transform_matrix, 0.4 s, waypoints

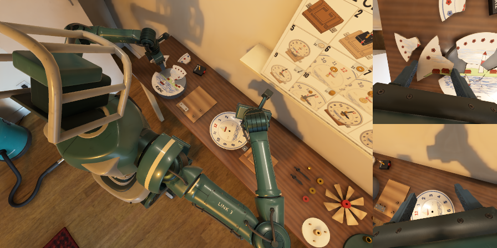R 413 -346 205, 61 17 -77, 27 -96 0, 83. L 482 181 89, 17 8 -98, -45 -88 -15, 72. Base. Camera 15 -349 906, 28 25 -93, 54 -84 -6
right matrix: 0.744 0.266 0.613 0.413 0.206 -0.964 0.167 -0.346 0.635 0.002 -0.772 0.205; gripper: 0.083
left matrix: 0.877 -0.450 0.171 0.482 -0.467 -0.881 0.076 0.181 0.116 -0.147 -0.982 0.089; gripper: 0.072
base: 0.000 0.000 0.000

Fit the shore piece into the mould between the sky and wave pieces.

right matrix: 0.744 0.266 0.613 0.413 0.206 -0.964 0.167 -0.346 0.636 0.002 -0.772 0.204; gripper: 0.084
left matrix: 0.894 -0.413 0.173 0.483 -0.432 -0.898 0.088 0.181 0.119 -0.153 -0.981 0.086; gripper: 0.067
